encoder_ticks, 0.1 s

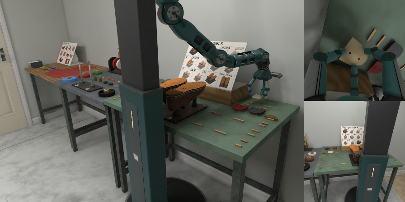R joints 22 41 54 17 -67 148, 597 -179 60, -13 0 -99, -98 -13 13, 56, tips 0 -35 153, 32 19 152, -32 19 153. Torso joints 731. Base. Camera -655 -926 553, 51 78 -35, 83 -56 -6
2294,2513,2662,2247,1285,3737,56,0,-35,153,32,19,152,-32,19,153,731,0,0,2048

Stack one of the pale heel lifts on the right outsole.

2308,2532,2633,2255,1290,3720,41,0,-24,150,19,12,148,-19,11,149,731,0,0,2048
